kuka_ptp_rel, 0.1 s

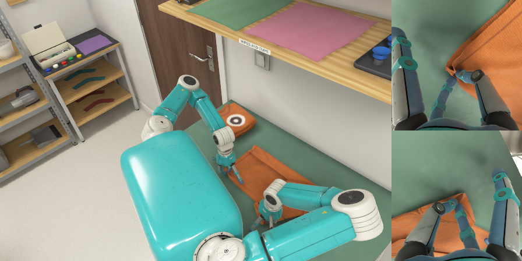R joints 100 35 -109 124 80 -44 8, 295 -53 825, -5 20 -98, -20 96 20, 0, tips 0 -7 126, 75 0 122, 0 4 127, -75 0 122. L joints 65 64 -84 138 -112 77 102, 284 228 813, -1 -1 -100, 98 21 -1, 2, tips 0 6 123, 92 0 112, 0 -9 124, -93 0 111. Torso joints 411. Base. Camera -73 -570 1895, 22 70 -68, 90 -42 -14

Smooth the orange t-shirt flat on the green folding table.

R: PTP_REL {A1 0.00, A2 -0.02, A3 0.01, A4 -0.06, A5 0.07, A6 0.00, A7 -0.07}
L: PTP_REL {A1 0.00, A2 0.02, A3 0.00, A4 -0.04, A5 0.03, A6 -0.03, A7 -0.06}
L: GRIP(0.0)
L: SET_thumb({thumb_x 0.0, thumb_y -1.7, thumb_z 0.1})
L: SET_middle({middle_x 0.0, middle_y 1.5, middle_z 0.0})
